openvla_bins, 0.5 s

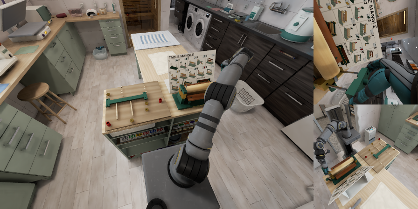R 475 -226 733, 49 45 75, -23 -77 60, 76, tips 13 -8 104, 18 81 105, 4 81 105. Base. Head -13 52. Camera 684, 0 -62 -79

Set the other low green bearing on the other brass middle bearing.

128 133 135 124 132 127 195 128 128 128 128 128 128 128 128 128 128 128 128 128 128
